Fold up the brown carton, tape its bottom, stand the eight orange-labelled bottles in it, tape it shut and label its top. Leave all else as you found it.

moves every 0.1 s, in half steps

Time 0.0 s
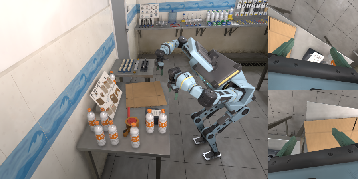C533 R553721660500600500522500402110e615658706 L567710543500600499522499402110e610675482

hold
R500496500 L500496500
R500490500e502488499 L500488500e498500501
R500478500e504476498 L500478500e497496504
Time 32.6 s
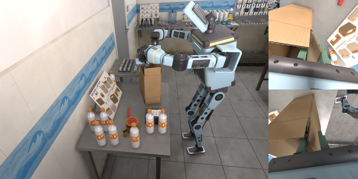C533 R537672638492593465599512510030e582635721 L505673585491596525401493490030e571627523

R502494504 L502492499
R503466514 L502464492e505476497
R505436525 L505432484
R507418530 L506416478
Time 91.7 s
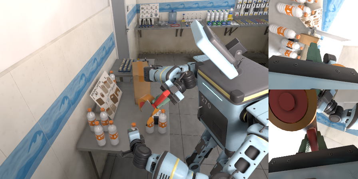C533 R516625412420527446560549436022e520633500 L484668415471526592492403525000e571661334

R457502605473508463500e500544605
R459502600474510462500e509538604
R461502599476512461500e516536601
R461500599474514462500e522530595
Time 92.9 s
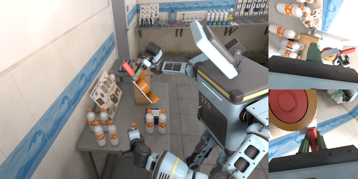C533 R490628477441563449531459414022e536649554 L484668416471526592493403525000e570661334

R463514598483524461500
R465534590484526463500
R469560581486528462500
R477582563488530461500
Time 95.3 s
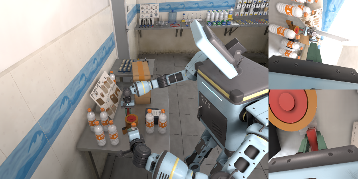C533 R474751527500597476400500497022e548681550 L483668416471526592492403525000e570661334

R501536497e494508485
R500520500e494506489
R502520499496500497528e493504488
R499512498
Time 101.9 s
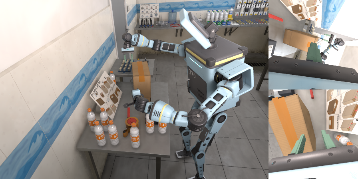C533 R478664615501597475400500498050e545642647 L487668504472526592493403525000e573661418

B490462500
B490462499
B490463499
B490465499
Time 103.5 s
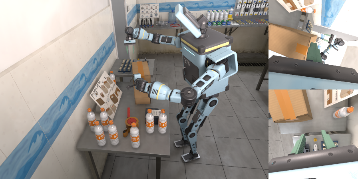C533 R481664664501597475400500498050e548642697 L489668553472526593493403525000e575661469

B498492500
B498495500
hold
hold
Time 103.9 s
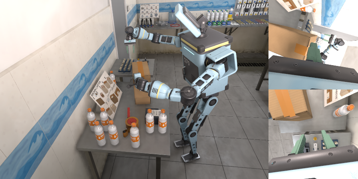C533 R481664666501597475400500498050e548642700 L489668555472526593493403525000e575661471

hold
hold
hold
R502504499498496501460 L501496502500498496500
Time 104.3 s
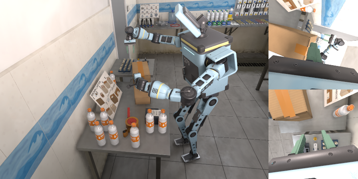C533 R481664666501597474400500498050e548642700 L489668555472526593492403525000e575661471

R511524492492476507460 L504476503502494474500
R524548485484454513460 L506454506504488450500
R531560481480444518470 L508442510505484438500e488432491
R531558481479442520500 L510442510505482438500e489426492
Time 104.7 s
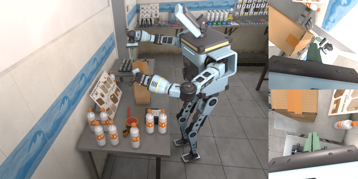C533 R486675662501593464407488466000e554647704 L491658556475532591456412519000e573652470

R528558480479444523500 L510440510503482439500
R528558480478446526500 L511444512502480437500
R530560479478446526500 L518450520502478437500
R528556480479446528500 L524458528503478439500e496434502
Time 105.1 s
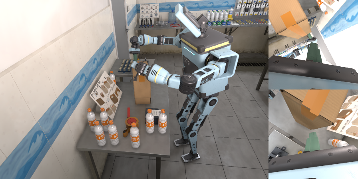C533 R492687658502586450432464436000e562651710 L494647560478541589420440507000e571637470

R528558480481448531500 L529484532503476439500
R527558483480448534500 L530514534501474440500
R524558485478450535500 L526538527501474440500
R520564487480454534500 L517554518500472441500
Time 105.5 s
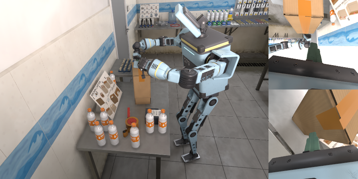C533 R498700654503578437471441425000e569655713 L500651566481548586402481489000e571628471

R512578489485468527500 L511564512500472441500
R508582493491482516500 L508562507500470441500
R504556498497492506500 L506564503498468442500
R502520499 L505562502497468445500e491514512
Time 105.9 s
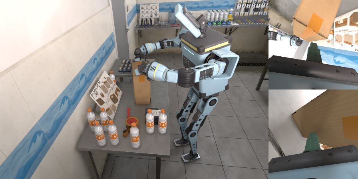C533 R499713653504574433486434426000e571661713 L501665568485556582408523467000e569628473

L506564503497468445500
L506566503497466445500
L505564504495464446500
L505564504493462447500e489510517
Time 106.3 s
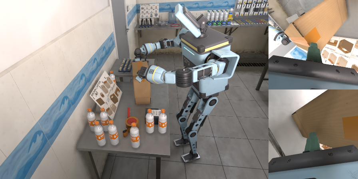C533 R500713653504574433486434426000e571661712 L502679568489563577436555446000e567630476

L505564502494462448500e489510517
L507564501494462448500e490512519
L505562502493460449500e488516520
L506564503493458449500e487512523
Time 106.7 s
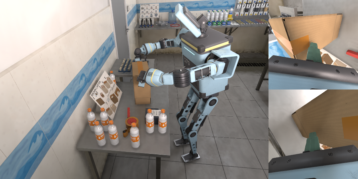C533 R500713653504574433486434426000e571661712 L503693569493569572479569431000e564633480

L506566503491458450500e486516524
Re498492501 L503562501491460455500e488520525
L504578500495470466500e490536524
L503582501497482481500
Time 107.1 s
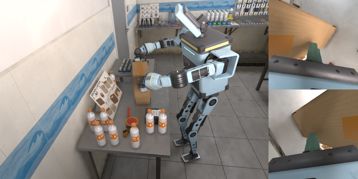C533 R500713653503574433486434426000e570660713 L504708569496574567518567428000e562638485

R500502500500498500500 L502558499497490490500
L500520500
hold
hold
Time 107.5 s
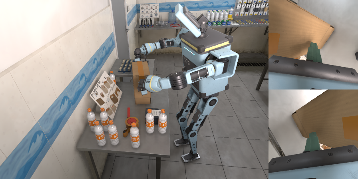C533 R500713653504574433487434426000e570661712 L504713569496575567522566428000e561642487

hold
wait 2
L499498498
hold
hold
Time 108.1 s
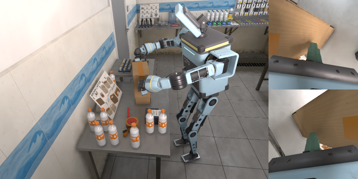C533 R500713653504574433487434426000e570661712 L504713569496575567522566428000e561642487

hold
R502500487 L500500512
R504498477500502500500 L499500523500502500500
R505500472 L500502530
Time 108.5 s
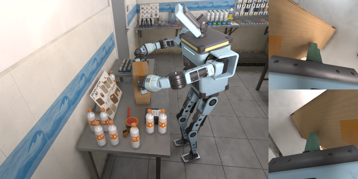C533 R500713650503574433486434426000e570661712 L504713572497575567521566428000e561642489

R504500475 L501502527
R502500483 L500500516
L500500509
hold
hold
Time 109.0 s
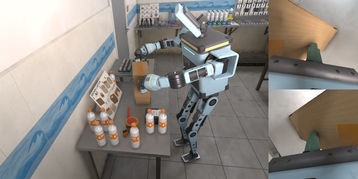C533 R500713648503575434486435425000e570661712 L504713574497575566521565427000e560643491

R501470490481500499500 L501470511519500501500
R502438487465500499500 L502440512535500501500
R504422486459500500500 L501422511542500502500
R504420486456498499500 L504418511544500501500e528554460
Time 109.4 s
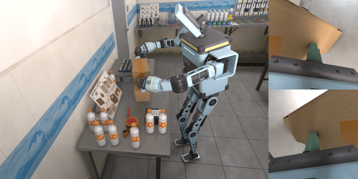C533 R501703648503561421485422439000e572660714 L504703574496561579520578441000e563647484

R504418486456498499500 L504416511544500501500e531564465
R504414486456498499500 L503412510543500504500e529562475
R504404486456498499500 L503402510541500505500e528556485
R506400485459498500500 L505398509541500505500e525550491
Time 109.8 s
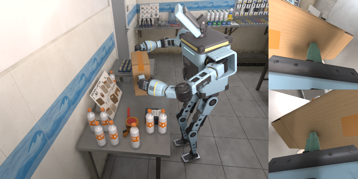C533 R501684646504534406485407465000e574660715 L505685574495535594519592467000e570659478

R507398485461496503500e505514497 L507398508541500507500e520546498
R507396485461496508500e503536489 L508396507538500511500e517542502
R509402484462496514500e502550483 L510400506535502517500e515540506
R512418484468494524500e499558473 L512414505529502528500e513542511
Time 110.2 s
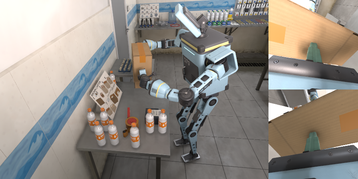C533 R502663645505508400491401491000e575665713 L506664574494508599511599492000e574668477

R514450483479494548500e493576458 L514448504516500550500e513538511
R514480483489496572500e493574454 L515478503505500575500e514534508
R511498483493496583500e492558461 L514498504499500585500e514530508
R509498484493496588500e491542466 L512498505497500586500
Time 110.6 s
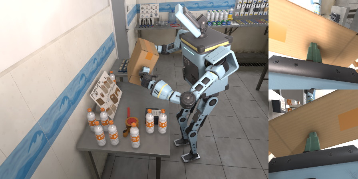C533 R504657643506500400536407502000e574678706 L509657572493500600464593497000e577675478

R510498485493496588500 L512498505495500587500
R510500485495498587500 L512498505495500587500
R508500486494498585500 L512498505495500587500
R508500486495496587500 L510498506495500587500e509522513
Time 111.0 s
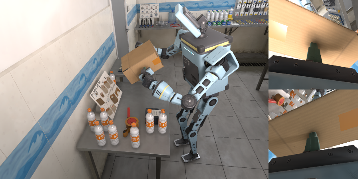C533 R505657642507500400584447506000e573686699 L511657571492500600415553493000e580681480

R507500485494496585500 L509498504494500585500e508520511
R509500484493498586500e494524472 L512498505494500585500e509520513
R510502485493498586500e496520477 L512500505494500585500e510524515
R510500485495498587500e495518473 L513498507494500585500e509522516
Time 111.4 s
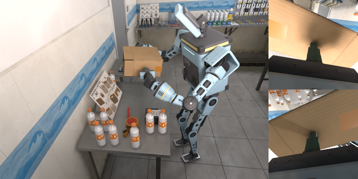C533 R507657641509499400599507509000e571690693 L513657570491500600401493491000e582685481

R507500485495500587500e491522466 L512498505494502585500e509520516
R507500485493500586500e490524462 L512498505493502588500e507520517
R507502485493498586500e490522462 L512498505493500588500e507520517
R507502485493498586500 L513500507494500585500e509520516
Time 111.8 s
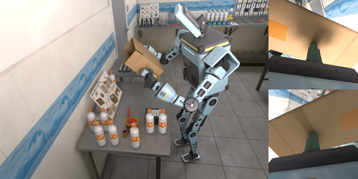C533 R508657640509500400575565507000e570695686 L515657569489500599425435492000e585689483

R509500484493498586500 L515498506493502586500
R509506484494498581500e501510486 L516504505490502581500
R511532483505498563500e513504507 L517530502483504560500
R510564485519498540500e525500525 L518562504475504537500
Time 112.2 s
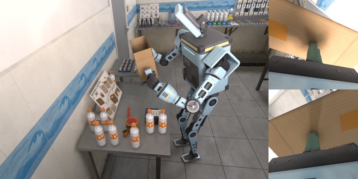C533 R510659638511503401529596506000e570697684 L517660567489504599470405500000e588692484

R508588486530496525500e530496534 L515586503468504517500
R507600487535496517500e527496529 L513598502464502509500
R506606490538498511500 L509602504461502503500
R504606491539500508500 L509604504459504500500
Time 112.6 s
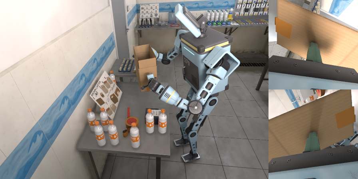C533 R511679638511528405515594530000e575696690 L519680566488528595478406525000e591692480

R502604492540500506500 L506602503460502497500
R503602494541498505500 L506600503460500497500
R503598494541498505500 L505594504461500496500
R503598494540500506500 L505594504461502496500
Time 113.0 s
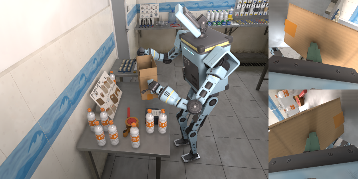C533 R512701638510555417510582556000e578695692 L520701565490555583476418552000e590690479

R503596494539500504500 L505594504461502496500
R502588495536500503500 L503586505464500497500
R501562493523500504500 L501560506477500499500
R502536492 L502532508
